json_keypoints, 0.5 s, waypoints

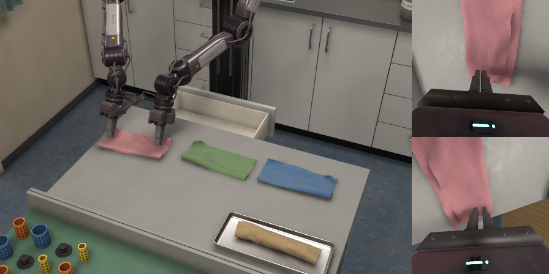R 673 -144 880, 42 0 -91, 91 0 42, 9. L 645 37 879, 42 0 -91, -91 0 -42, 3. Base. Camera 1916 819 2069, -71 -33 -62, -41 91 -1
{"right": {"points": [622.4, -144.9, 988.7, 659.3, -144.4, 873.6, 686.0, -144.4, 885.9]}, "left": {"points": [594.2, 37.2, 988.1, 634.1, 37.3, 874.4, 655.2, 37.2, 884.2]}, "base": [0.0, 0.0, 0.000]}

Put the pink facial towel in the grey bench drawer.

{"right": {"points": [627.8, -143.4, 986.5, 666.7, -143.3, 872.1, 691.4, -143.3, 883.8]}, "left": {"points": [599.7, 36.0, 986.0, 638.6, 36.0, 871.7, 662.7, 36.0, 883.0]}}
